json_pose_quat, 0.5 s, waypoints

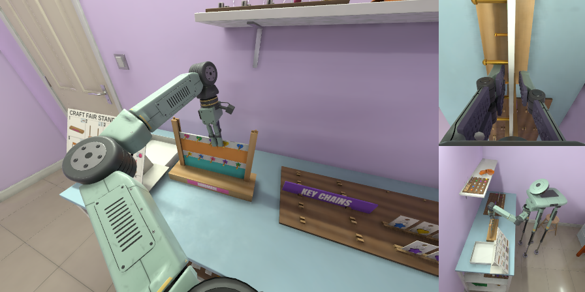R 735 33 226, -5 -20 -98, 96 -27 0, 19. Base. Head 3 36. Camera 243 4 554, 81 4 -59, 5 -100 0
{"arm": {"position": [0.735, 0.033, 0.226], "rotation": [0.063, 0.793, 0.600, -0.082], "gripper": 0.019}, "base": [0.000, 0.000, 0.000], "head": [0.051, 0.626]}

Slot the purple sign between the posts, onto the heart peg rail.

{"arm": {"position": [0.736, 0.031, 0.252], "gripper": 0.022}}
